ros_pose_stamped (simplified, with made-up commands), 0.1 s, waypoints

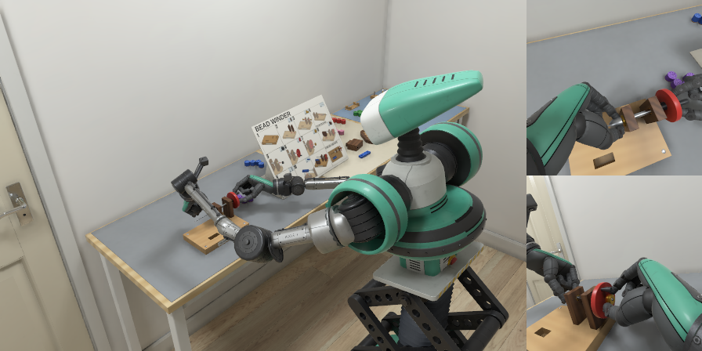R 656 128 881, 23 89 -39, 86 -1 50, 8, tips 15 30 124, 15 62 126, 7 44 74, -10 40 66, -22 39 59. L 657 248 878, -30 -50 -81, -94 0 34, 3, tips 16 -34 124, 16 -58 126, 7 -45 63, -10 -43 55, -22 -42 51. Base. Camera -470 1009 1773, 65 -58 -50, -69 -72 -6
right_pose: {position: {x: 0.6556, y: 0.1281, z: 0.8806}, orientation: {x: -0.488, y: -0.677, z: -0.514, w: 0.198}}
right_gripper: {position: 0.0083}
right_thumb: {thumb_x: 0.0153, thumb_y: 0.0299, thumb_z: 0.1243}
right_index: {index_x: 0.0152, index_y: 0.0624, index_z: 0.1257}
right_middle: {middle_x: 0.0066, middle_y: 0.0439, middle_z: 0.0739}
right_ring: {ring_x: -0.0099, ring_y: 0.0398, ring_z: 0.0659}
right_little: {little_x: -0.0215, little_y: 0.0391, little_z: 0.0589}
left_pose: {position: {x: 0.6574, y: 0.2479, z: 0.8777}, orientation: {x: 0.704, y: -0.642, z: 0.062, w: 0.299}}
left_gripper: {position: 0.0028}
left_thumb: {thumb_x: 0.0155, thumb_y: -0.0335, thumb_z: 0.1240}
left_index: {index_x: 0.0159, index_y: -0.0579, index_z: 0.1258}
left_middle: {middle_x: 0.0066, middle_y: -0.0448, middle_z: 0.0627}
left_ring: {ring_x: -0.0098, ring_y: -0.0427, ring_z: 0.0555}
left_little: {little_x: -0.0218, little_y: -0.0421, little_z: 0.0507}
base: {forward: 0.0000, left: 0.0000, turn_left: 0.000}

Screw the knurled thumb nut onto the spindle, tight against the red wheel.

right_pose: {position: {x: 0.6556, y: 0.1287, z: 0.8795}, orientation: {x: -0.501, y: -0.671, z: -0.502, w: 0.217}}
right_gripper: {position: 0.0000}
right_thumb: {thumb_x: 0.0154, thumb_y: 0.0369, thumb_z: 0.1228}
right_index: {index_x: 0.0158, index_y: 0.0595, index_z: 0.1241}
right_middle: {middle_x: 0.0066, middle_y: 0.0439, middle_z: 0.0718}
right_ring: {ring_x: -0.0099, ring_y: 0.0403, ring_z: 0.0638}
right_little: {little_x: -0.0209, little_y: 0.0392, little_z: 0.0576}
left_pose: {position: {x: 0.6575, y: 0.2484, z: 0.8782}, orientation: {x: 0.704, y: -0.643, z: 0.063, w: 0.295}}
left_gripper: {position: 0.0000}
left_thumb: {thumb_x: 0.0172, thumb_y: -0.0544, thumb_z: 0.1161}
left_index: {index_x: 0.0200, index_y: -0.0361, index_z: 0.1167}
left_middle: {middle_x: 0.0066, middle_y: -0.0449, middle_z: 0.0628}
left_ring: {ring_x: -0.0099, ring_y: -0.0429, ring_z: 0.0552}
left_little: {little_x: -0.0215, little_y: -0.0421, little_z: 0.0507}
base: {forward: 0.0001, left: 0.0003, turn_left: 0.000}
